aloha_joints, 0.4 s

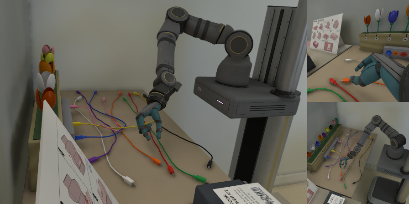R joints 37 72 54 114 -19 -17 7, 479 252 64, -9 76 -64, 99 12 0, 10, tips 13 24 104, 13 55 106, 5 37 62. Torso joints 588. Base. Camera 740 908 413, -34 -88 -33, -94 33 10
[0.641, 1.263, 0.949, 1.997, -0.339, -0.297, 0.117, 0.12, 0.013, 0.024, 0.104, 0.013, 0.055, 0.106, 0.005, 0.037, 0.062, 0.588, 0.000, 0.000, 0.000]

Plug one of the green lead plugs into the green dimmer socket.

[0.464, 1.574, 1.093, 1.687, -0.573, 0.147, -0.029, 0.11, 0.013, 0.024, 0.105, 0.013, 0.055, 0.106, 0.005, 0.037, 0.062, 0.588, 0.000, 0.000, 0.000]
